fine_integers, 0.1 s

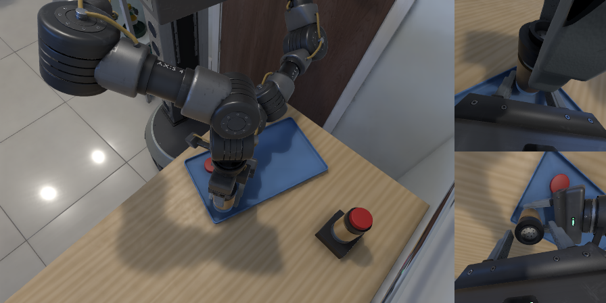R 577 -264 106, 0 0 -100, -60 80 0, 73. L 574 -261 22, 52 -67 -53, -79 -61 0, 54. Base. Camera 795 -454 776, -38 32 -87, 57 82 5
57685,-26399,10609,9929,-29791,20,7319,57440,-26083,2199,21777,-10739,12056,5448,0,0,0

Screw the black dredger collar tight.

57651,-26403,11041,9878,-29820,13,7495,57238,-25764,2224,21877,-10620,12123,7367,4,0,0
